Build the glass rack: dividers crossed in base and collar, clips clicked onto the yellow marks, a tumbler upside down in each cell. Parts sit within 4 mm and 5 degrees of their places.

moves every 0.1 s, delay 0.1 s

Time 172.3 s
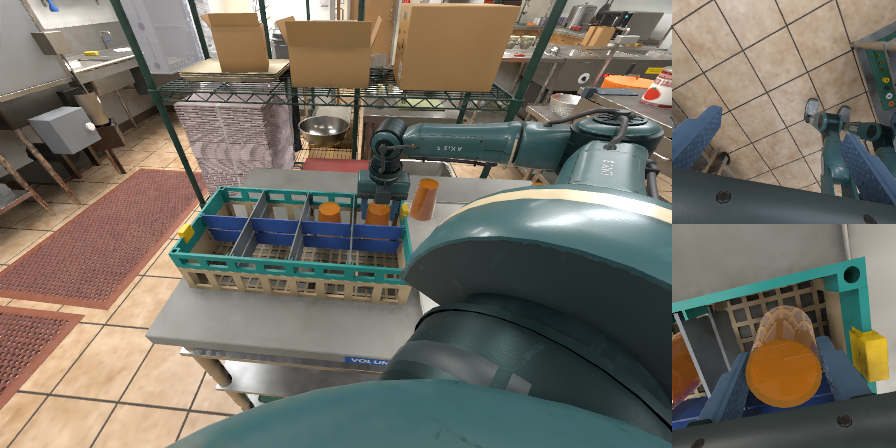C542 R527608372502599511600499491059e590540329 L363568214499600501571500570110e393536147 E455542

R500505500
R500501500501500500512
hold
hold
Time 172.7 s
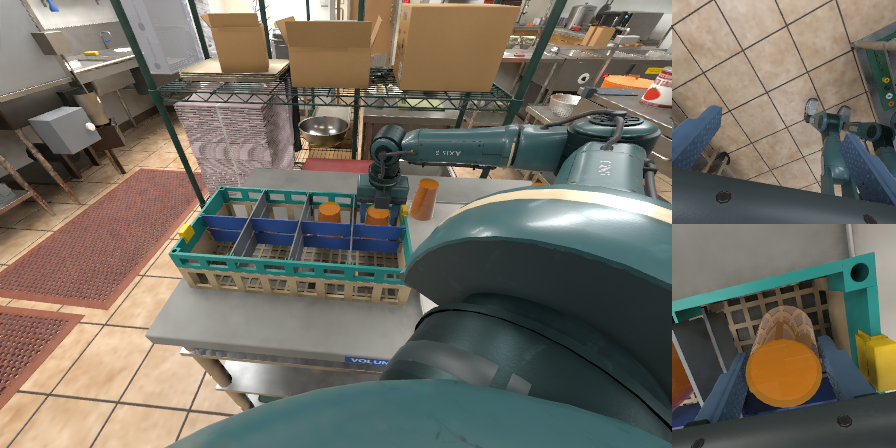C542 R527610372502599511600499491066e590541330 L363568214499600501571500570110e393536147 E455542

hold
hold
hold
R500493500
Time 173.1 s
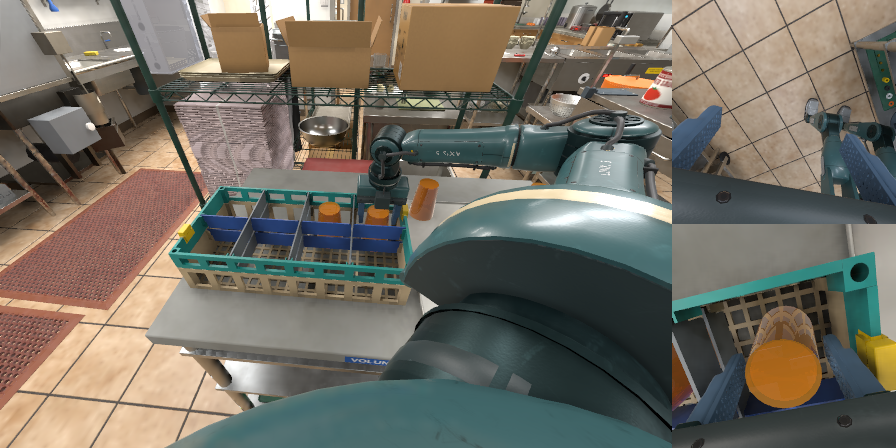C542 R527610372502599511600499491071e590540330 L363568214499600501571500570110e393536147 E455542

R500485500
R500474500
R501464500
R504456501
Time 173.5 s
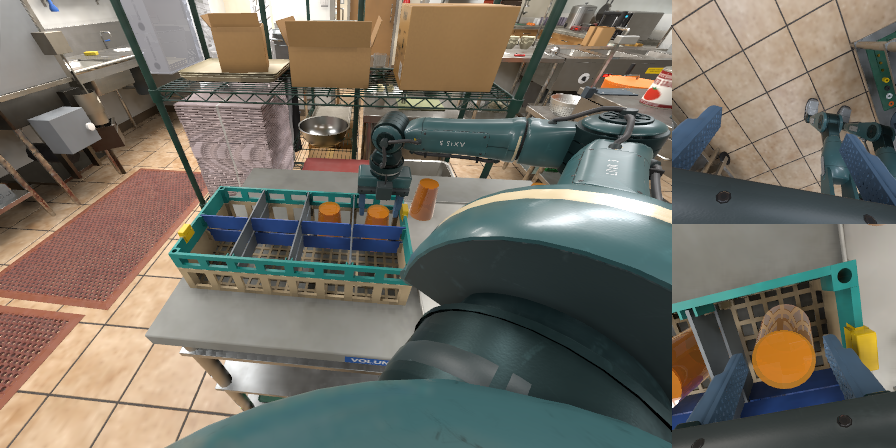C542 R527602372502599512600499491071e591539329 L363568214499600501571500570110e393536147 E455542

R510453501499500500507
R519455504500501500500
R528460506501502500500
R539470508502503499500e516492482
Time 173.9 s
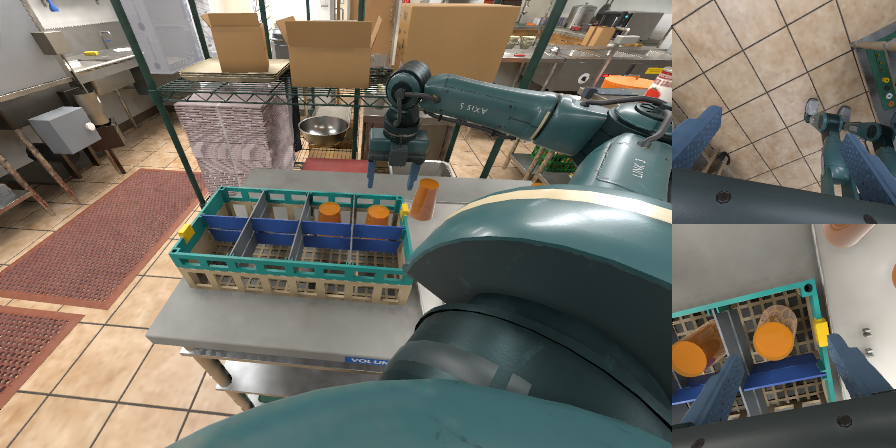C542 R533582374502599512600499490078e593536326 L363568214499600501571500570110e393536147 E455542

R546479510502505499500e517494479
R549488511502505499500e517492477
R552494512502505499500
R552497512503505499500
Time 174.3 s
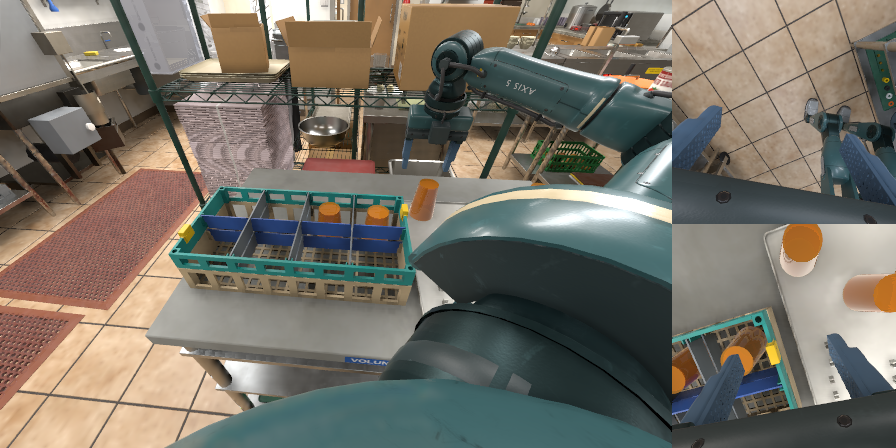C542 R553574378504599515599499484078e601533317 L363568214499600501571500570110e393536147 E455542

R552497511503504499500
R552497511502504499500
R551497511502505499500
R552498511503505499500
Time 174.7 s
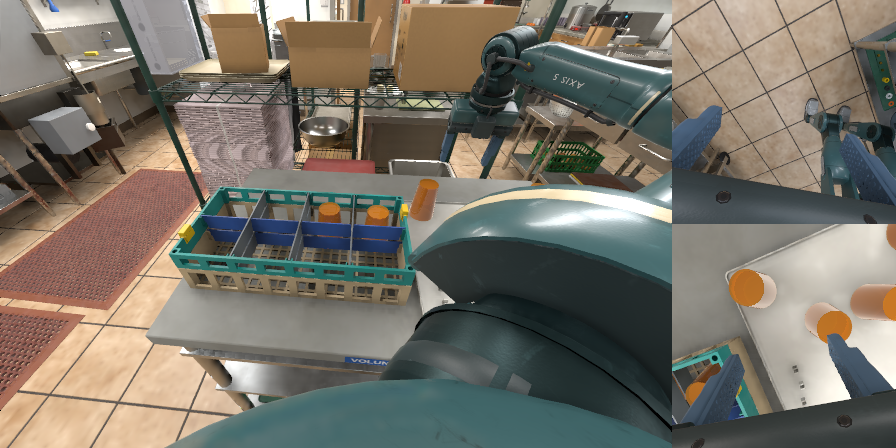C542 R576573383505598518597499477078e606529308 L363568214499600501571500570110e393536147 E455542

R552498511503504499500e504499491
R553497511502504499500e502502496
R552497512502504499500e501503498
R551497511503505499500
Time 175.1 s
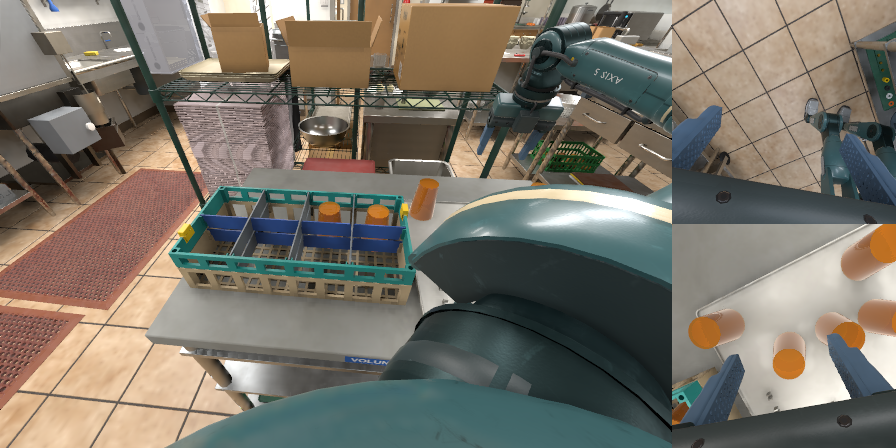C542 R599571388507598520596499471078e608528304 L363568214499600501571500570110e393536147 E455542

R552497511503505499500
R552498511502505499500
R551501512503504499500
R549507511503505499500
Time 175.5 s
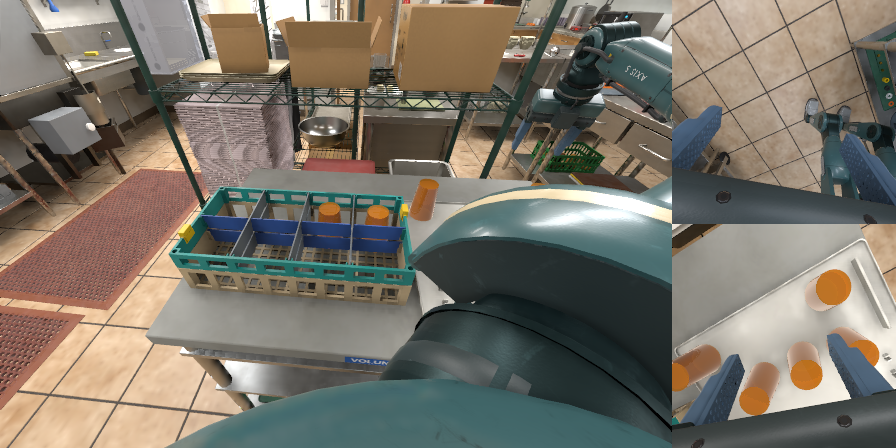C542 R622570393510597523593499464078e607529306 L363568214499600501571500570110e393536147 E455542

R546515510503505499500
R537525509502504499500
R528533508
R518536506501501499500
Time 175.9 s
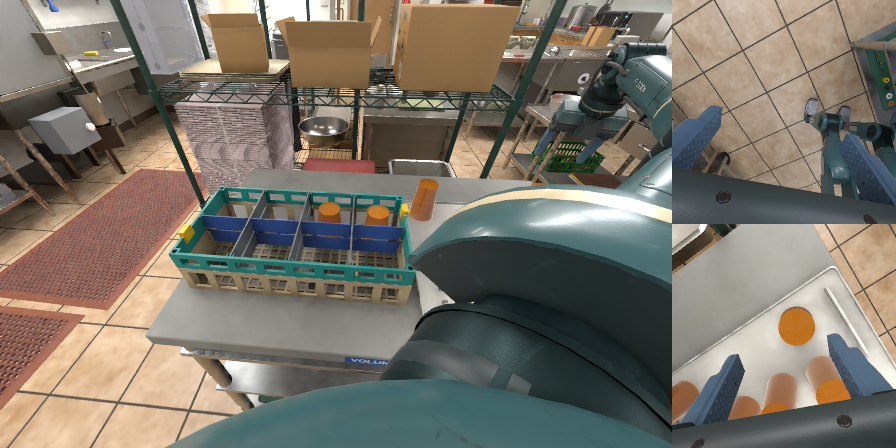C542 R640578397512596526591500458078e603532314 L363568214499600501571500570110e393536147 E455542

R510536503
R504528501
R501519501
R500510501
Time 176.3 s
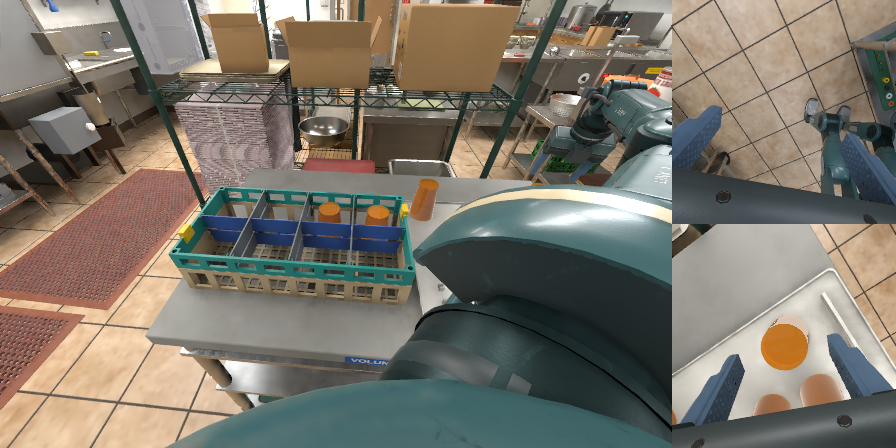C542 R644592398512596527591500458078e600537318 L363568214499600501571500570110e393536147 E455542

hold
hold
hold
R499506500
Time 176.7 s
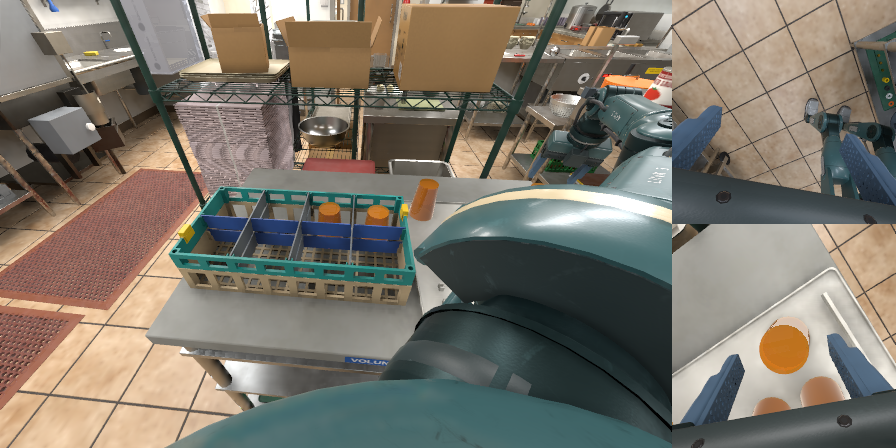C542 R644594398513596527591500458078e600537319 L363568214499600501571500570110e393536147 E455542

R498513501
R498518501
R499520501
R500521500
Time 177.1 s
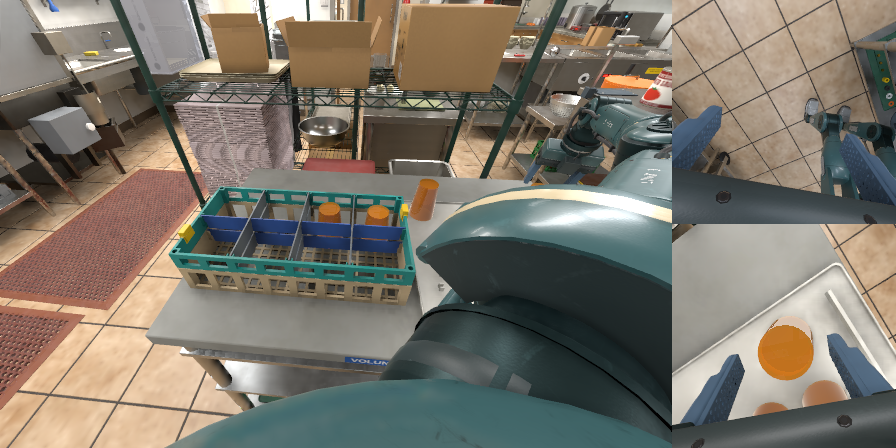C542 R644600398512596527591500458078e600538319 L363568214499600501571500570110e393536147 E455542

R500520500
R499518500
R500514500
R500508500
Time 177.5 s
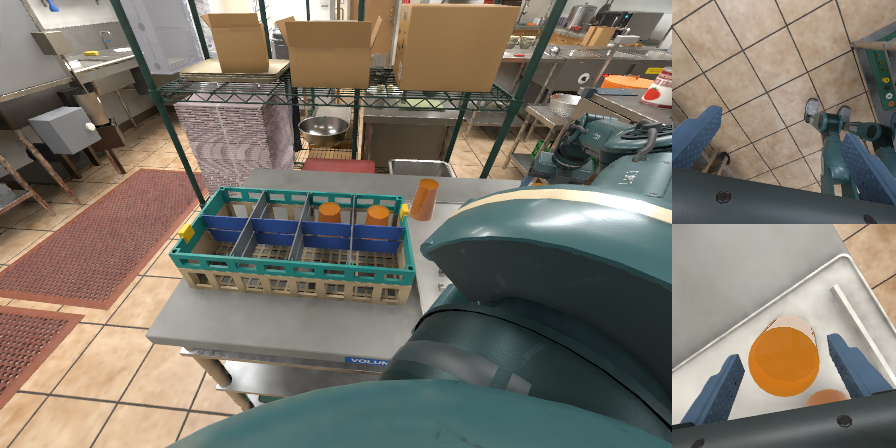C542 R644608398512596527591500458078e598541321 L363568214499600501571500570110e393536147 E455542

hold
R500500500
R500499500500500500495
R500500500
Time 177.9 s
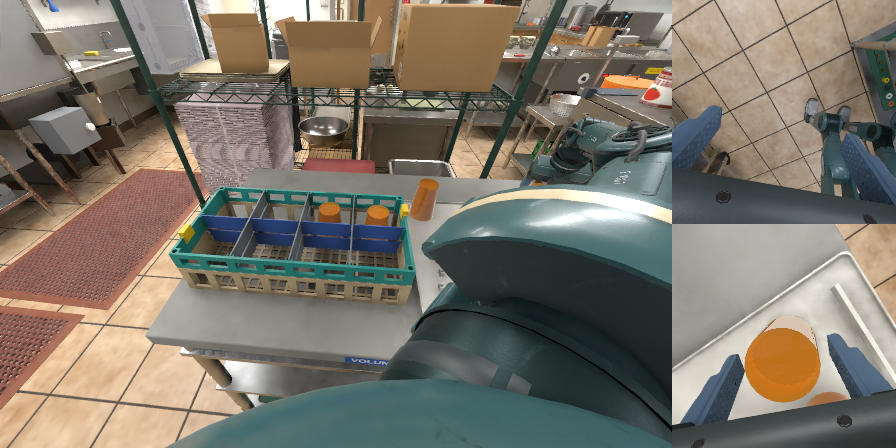C542 R644610398512596527591500458078e598541322 L363568214499600501571500570110e393536147 E455542

R500500500499500500495
R500500500500500500495
hold
R501500499500500500495
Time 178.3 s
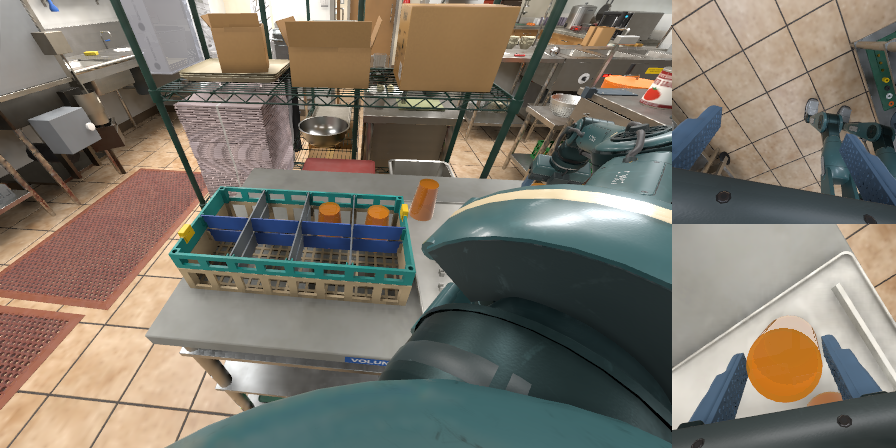C542 R644610398512596527591500458068e597541322 L363568214499600501571500570110e393536147 E455542

R500500500
R499500501500500500495
R500500500
R501500499500500500495
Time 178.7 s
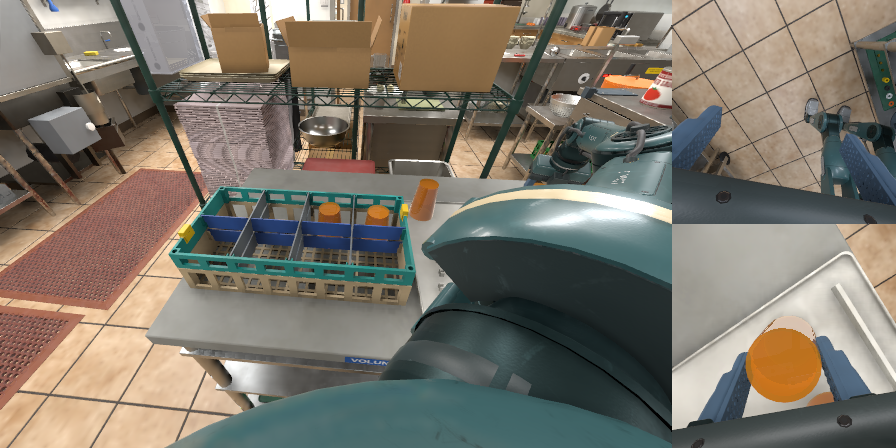C542 R643610399512596526591500458058e597541322 L363568214499600501571500570110e393536147 E455542

hold
R500500500500500500495
hold
R500500500500500500495
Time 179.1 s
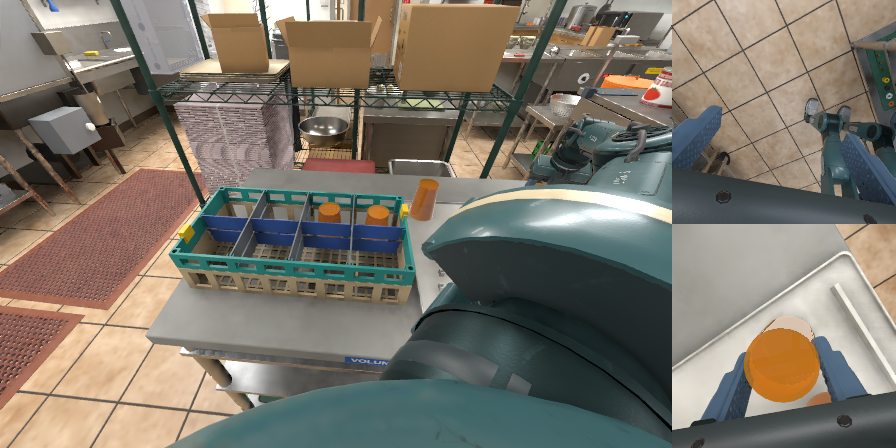C542 R644610398512596526591500458055e598541322 L363568214499600501571500570110e393536147 E455542

hold
R500500500500500500504
hold
hold
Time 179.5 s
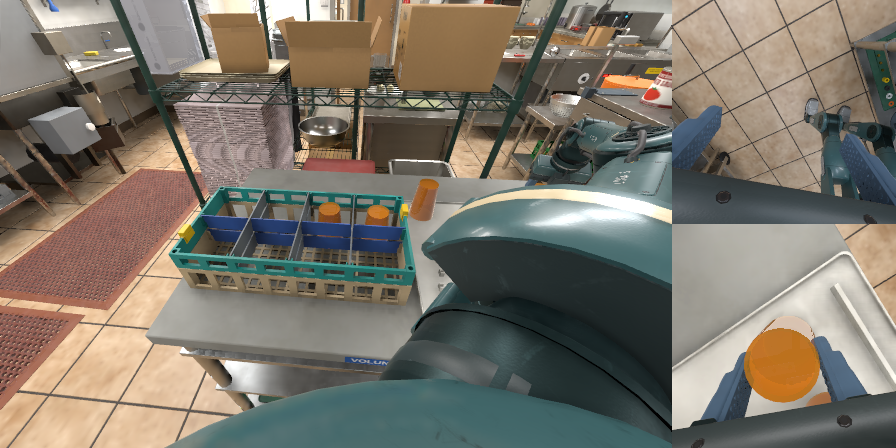C542 R644610398512596527591500458055e598541322 L363568214499600501571500570110e393536147 E455542

R499493500
R499485500
R500474500e506496494
R501464500e505495494
